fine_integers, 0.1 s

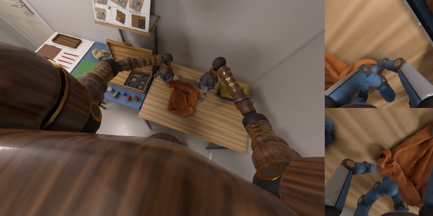R 691 -170 91, -7 0 -100, 0 100 0, 31, tips 0 -24 176, 140 0 161, 0 27 179, 26 0 113. L 700 180 31, 0 0 -100, 1 100 0, 1, tips 0 8 177, -26 0 114, 0 -13 180, -140 0 160. Base. Head 18 69. Camera 92 18 931, 34 11 -93, 31 -95 0
69145,-16972,9103,-11,-30685,38,3101,0,-2351,17596,14017,2,16085,14,2710,17882,2578,1,11332,69986,18035,3067,-84,-31383,-38,97,0,750,17716,-2619,0,11391,5,-1307,17951,-14014,-1,16042,0,0,0,3194,11974

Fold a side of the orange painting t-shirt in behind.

69123,-16935,9082,-8,-30689,48,2529,0,-1951,17596,13988,2,16091,14,2210,17882,2580,1,11406,69984,18055,3063,-84,-31380,-49,0,0,272,17455,-2625,0,11362,4,-510,17547,-14028,-1,16026,5,3,1,3194,11974
